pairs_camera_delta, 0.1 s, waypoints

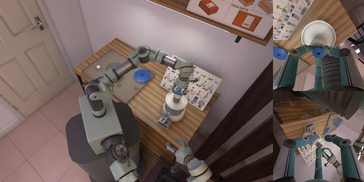R 208 298 978, -27 -20 94, -24 -93 -26, 40, tips 0 -28 147, 24 14 147, -24 14 147. L 293 6 1219, 1 59 81, 56 66 -49, 27, tips 0 21 146, 18 -11 146, -19 -10 146. Base. Camera 1268, -2 -59 -81

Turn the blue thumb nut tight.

R: position x=+0 y=+0 z=+0 rotation rx=-0.3 ry=+0.4 rz=+0.1 grip=+1 thumb thumb_x=+0 thumb_y=-1 thumb_z=+1 index index_x=+0 index_y=+0 index_z=+0 middle middle_x=-1 middle_y=+0 middle_z=+0 | L: position x=+0 y=-1 z=+0 rotation rx=+0.7 ry=+27.4 rz=+37.3 grip=-14 thumb thumb_x=+0 thumb_y=-11 thumb_z=-5 index index_x=-15 index_y=+10 index_z=-8 middle middle_x=+16 middle_y=+7 middle_z=-8 | base forward=+0 left=+0 turn_left=+0.0
